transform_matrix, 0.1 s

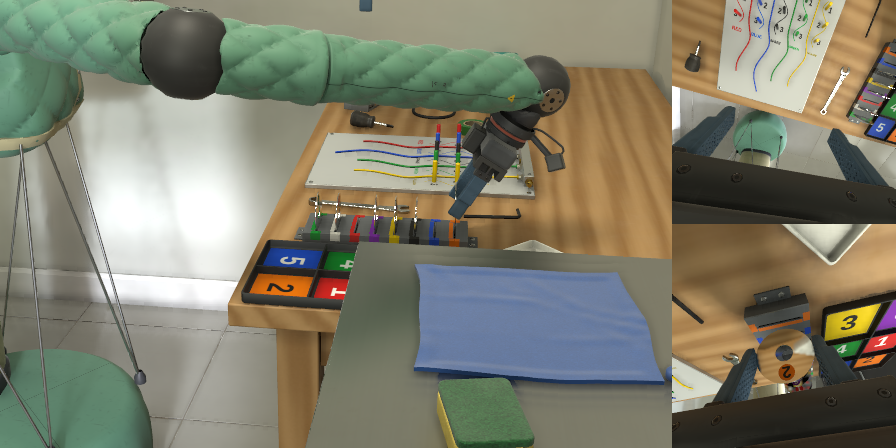R 893 -381 71, -50 3 -87, -6 -100 1, 64. L 741 -75 318, 0 0 -100, 0 -100 0, 110. Camera 789 -1730 606, -5 92 -39, 100 6 1
right matrix: 0.864 -0.064 -0.499 0.893 -0.059 -0.998 0.027 -0.381 -0.500 0.006 -0.866 0.071; gripper: 0.064
left matrix: 1.000 0.001 -0.002 0.741 0.001 -1.000 0.002 -0.075 -0.002 -0.002 -1.000 0.318; gripper: 0.110

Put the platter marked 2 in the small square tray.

right matrix: 0.870 -0.064 -0.488 0.895 -0.060 -0.998 0.025 -0.383 -0.489 0.008 -0.872 0.098; gripper: 0.060
left matrix: 1.000 0.001 -0.002 0.741 0.001 -1.000 0.003 -0.075 -0.002 -0.003 -1.000 0.318
